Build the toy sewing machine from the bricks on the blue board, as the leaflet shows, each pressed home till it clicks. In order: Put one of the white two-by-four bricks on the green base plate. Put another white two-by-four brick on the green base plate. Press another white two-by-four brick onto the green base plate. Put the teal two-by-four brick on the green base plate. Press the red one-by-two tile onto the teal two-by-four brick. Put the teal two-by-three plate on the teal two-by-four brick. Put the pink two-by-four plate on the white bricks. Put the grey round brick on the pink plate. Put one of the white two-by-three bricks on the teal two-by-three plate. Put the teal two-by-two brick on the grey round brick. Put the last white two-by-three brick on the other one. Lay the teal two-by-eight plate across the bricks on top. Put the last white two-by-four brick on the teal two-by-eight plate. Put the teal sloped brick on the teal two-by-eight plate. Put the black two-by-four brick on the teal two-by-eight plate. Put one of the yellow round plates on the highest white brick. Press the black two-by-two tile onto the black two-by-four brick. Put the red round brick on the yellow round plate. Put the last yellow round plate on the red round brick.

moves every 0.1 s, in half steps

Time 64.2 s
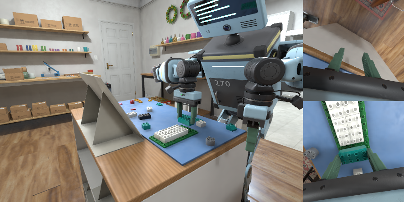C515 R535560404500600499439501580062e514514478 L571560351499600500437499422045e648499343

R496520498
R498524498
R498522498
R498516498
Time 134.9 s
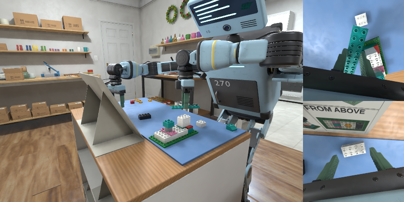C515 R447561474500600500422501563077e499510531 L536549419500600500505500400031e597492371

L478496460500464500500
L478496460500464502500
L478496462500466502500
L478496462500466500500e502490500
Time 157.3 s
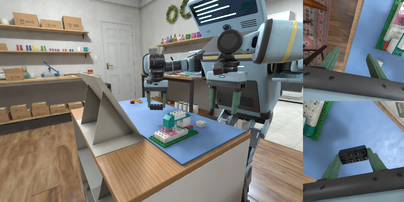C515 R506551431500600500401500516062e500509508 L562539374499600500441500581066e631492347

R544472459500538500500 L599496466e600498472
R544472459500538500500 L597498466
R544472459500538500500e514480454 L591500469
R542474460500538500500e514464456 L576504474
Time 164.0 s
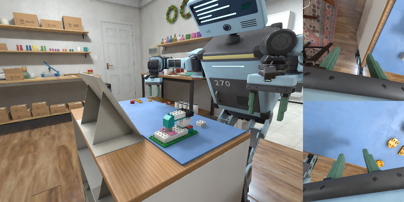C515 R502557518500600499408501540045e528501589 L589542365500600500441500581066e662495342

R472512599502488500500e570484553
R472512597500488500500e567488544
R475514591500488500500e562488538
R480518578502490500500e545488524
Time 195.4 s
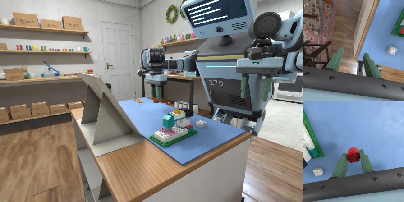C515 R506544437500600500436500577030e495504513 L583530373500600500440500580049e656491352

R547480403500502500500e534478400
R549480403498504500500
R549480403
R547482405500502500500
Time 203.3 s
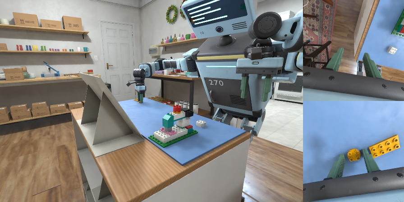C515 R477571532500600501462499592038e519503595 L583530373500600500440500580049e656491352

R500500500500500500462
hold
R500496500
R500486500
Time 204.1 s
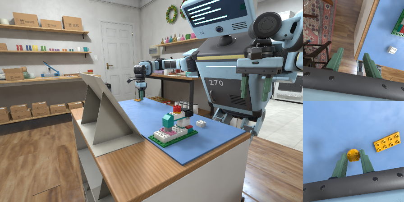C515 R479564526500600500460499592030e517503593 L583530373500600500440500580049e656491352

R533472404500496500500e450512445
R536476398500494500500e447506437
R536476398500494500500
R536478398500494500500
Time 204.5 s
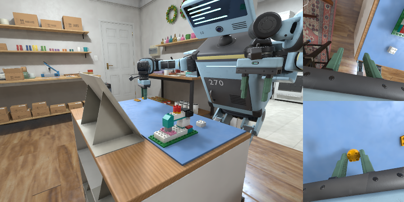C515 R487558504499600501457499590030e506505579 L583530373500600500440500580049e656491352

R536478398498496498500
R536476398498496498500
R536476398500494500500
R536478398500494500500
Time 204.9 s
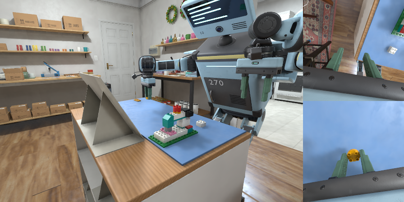C515 R494553483500600501453499588030e496507559 L583530373500600500440500580049e656491352

R534478398498494500500e475492396
R534478398498494500500e483488393
R536476398e489488395
R536476398500496500500
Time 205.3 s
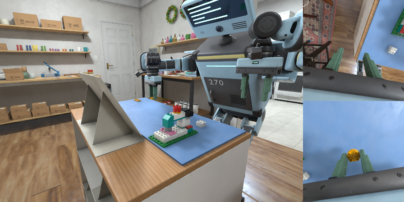C515 R502548460500600500450500587030e492505536 L583530373500600500440500580049e656491352

R536478398500494500500
R536476398498494500500
R536476400498494500500
R536476400
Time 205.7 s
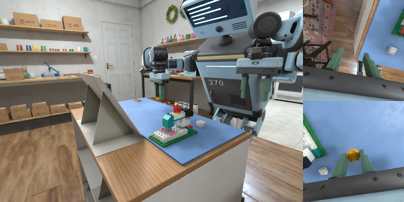C515 R510542439500600501446500584030e495503513 L583530373500600500440500580049e656491352

R536478398500496502500
R534478398498494502500
R534478398498494500500
R534478400498494500500
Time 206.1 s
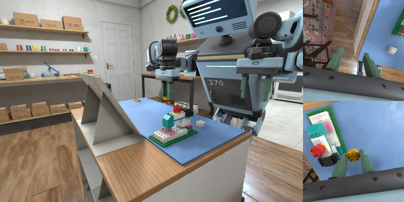C515 R518538417500600501443500582030e504499491 L583530373500600500440500580049e656491352

R533478404
R528486417498496502500
R522496436
R510510463
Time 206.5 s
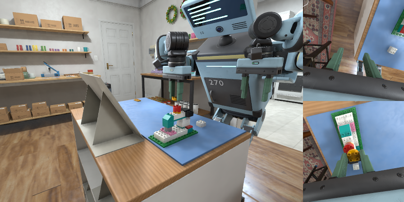C515 R524535399500600501441499581030e517495474 L583530373500600500440500580049e656491352

R503518486
hold
hold
hold
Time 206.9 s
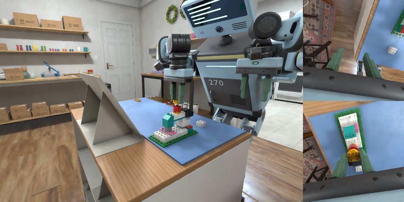C515 R525537397500600500441500581030e518496473 L583530373500600500440500580049e656491352

hold
R498504500498498496500
R498508500493498495500
R500510502
R502510502498500498500
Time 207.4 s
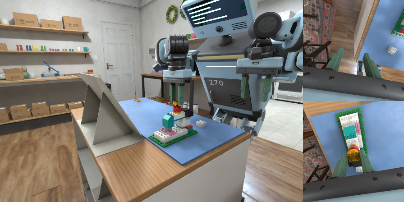C515 R525538397502600497440504580030e516497475 L583530373500600500440500580049e656491352

R500510500
R500510498
R500508500
R500508500
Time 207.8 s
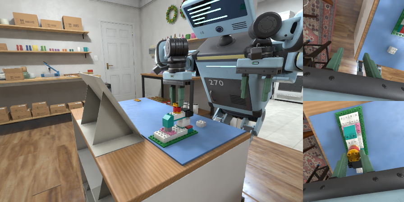C515 R525540397503600497440504580030e516499475 L583530373500600500440500580049e656491352

R500512500
R500518500
R498522500
R498520500
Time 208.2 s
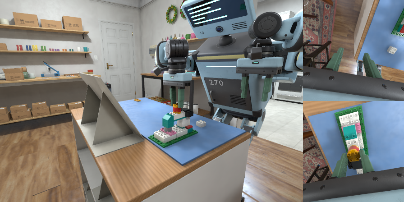C515 R525541397502600496440505580030e516499475 L583530373500600500440500580049e656491352

hold
R500522500
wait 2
R498512500 L500512496
R498502500 L500524496500500500540
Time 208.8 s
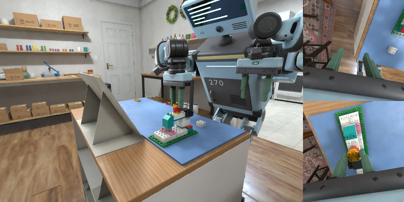C515 R525541397502600496440505580030e516499475 L584530373500600500440500580049e656491352

R500500500 L502536496500500500540
R500498500500500500510 L502542496500500500540
R500498500500500500506 L502536496500500500540
R498496500 L502522498500500500532
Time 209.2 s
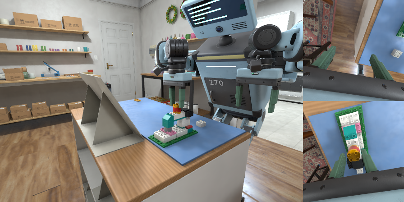C515 R525541397503600496440504580036e516499475 L584538372500600500440500580092e657495351

R500486500 L500510500
R498474504 L500504500
R491466529
R482466556502500500540
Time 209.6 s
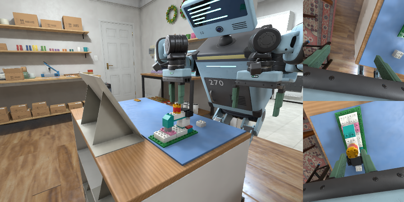C515 R524536399502600497440504580036e514497477 L584540372500600500440500580110e657495351

R474480583502500500540
R472496597502500500540
R468506604502500500540e441494596
R468508606502500500540e448484604
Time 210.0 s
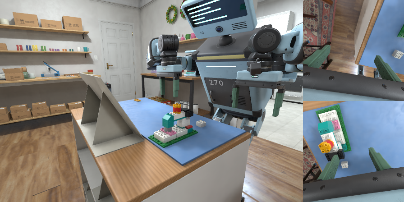C515 R518534419502600497440503580081e502496494 L584540372500600500440500580110e657495351

R468506606502500500529
R468508606
R468508606504500500500
R468508606
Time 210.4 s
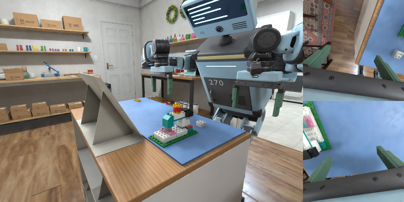C515 R511536442501600498440502580110e494497516 L584540372500600500440500580110e657495351

R468506604
R468506604502500500500
R468508604504498502500
R470508598
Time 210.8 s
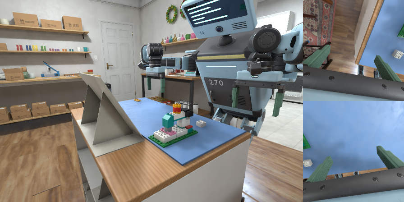C515 R504537464501600500440501580110e492499539 L584540372500600500440500580110e657495351

R476510581e510504583
R482514564e513500565
R490518537
R494518517
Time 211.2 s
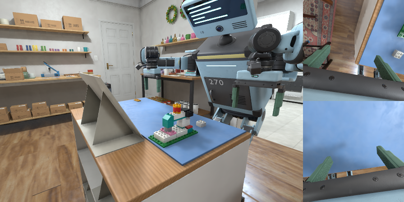C515 R500540478500600500440500580110e495500553 L584539372500600500440500580110e658495351

R498514504
hold
hold
hold
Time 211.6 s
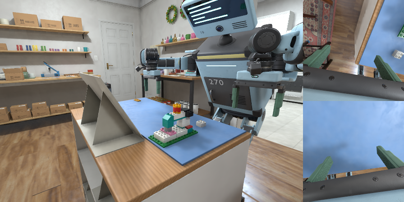C515 R500542478500600501440500580110e495500554 L584540372500600500440500580110e657495351

hold
hold
hold
hold
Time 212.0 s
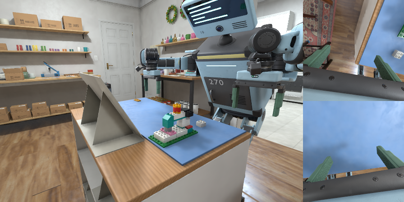C515 R500542478500600501440500580110e495500554 L584540372500600500440500580110e657495351

hold
hold
hold
hold
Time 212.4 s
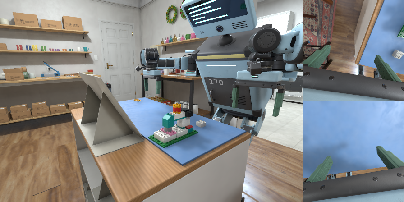C515 R500541478500600501440500580110e495500554 L584540372500600500440500580110e657495351

done
